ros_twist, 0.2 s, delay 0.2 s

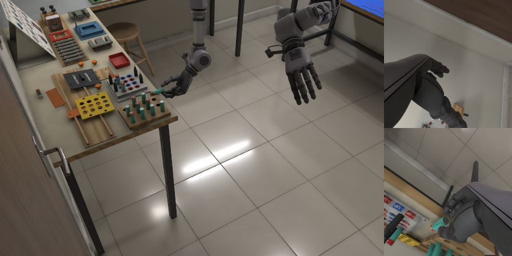R 199 -262 809, 75 -66 0, 0 0 -100, 27, tips 15 25 125, 22 68 126, 5 68 125, -11 40 66, -27 38 60. L 480 332 1126, 34 53 -78, -92 2 -39, 96, tips 15 12 123, 26 -105 124, 5 -106 125, -16 -106 122, -40 -102 103. Base. Camera 1366 306 1778, -68 -25 -69, -33 94 -2

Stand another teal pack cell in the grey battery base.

right_twist: {linear: {x: 0.000, y: 0.000, z: 0.000}, angular: {x: 0.00, y: 0.00, z: 0.00}}
right_gripper: {position: 0.027}
right_thumb: {thumb_x: 0.000, thumb_y: 0.000, thumb_z: 0.000}
right_index: {index_x: 0.000, index_y: 0.000, index_z: 0.000}
right_middle: {middle_x: 0.000, middle_y: 0.000, middle_z: 0.000}
right_ring: {ring_x: 0.000, ring_y: 0.000, ring_z: 0.000}
right_little: {little_x: 0.000, little_y: 0.000, little_z: 0.000}
left_twist: {linear: {x: 0.000, y: 0.000, z: 0.000}, angular: {x: 0.00, y: 0.00, z: 0.00}}
left_gripper: {position: 0.096}
left_thumb: {thumb_x: 0.000, thumb_y: 0.000, thumb_z: 0.000}
left_index: {index_x: 0.000, index_y: 0.000, index_z: 0.000}
left_middle: {middle_x: 0.000, middle_y: 0.000, middle_z: 0.000}
left_ring: {ring_x: 0.000, ring_y: 0.000, ring_z: 0.000}
left_little: {little_x: 0.000, little_y: 0.000, little_z: 0.000}
cmd_vel: {linear: {x: 0.000, y: 0.000}, angular: {z: 0.00}}
